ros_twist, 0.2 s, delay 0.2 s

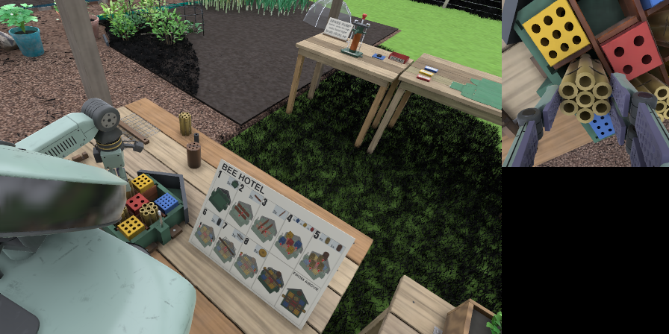R 524 302 141, 0 0 -100, -71 -70 0, 49. Base. Camera 96 -261 821, 69 23 -68, 40 -91 10

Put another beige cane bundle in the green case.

twist: {linear: {x: 0.000, y: 0.000, z: -0.026}, angular: {x: 0.00, y: 0.00, z: 0.00}}
gripper: {position: 0.043}
cmd_vel: {linear: {x: 0.000, y: 0.000}, angular: {z: 0.00}}
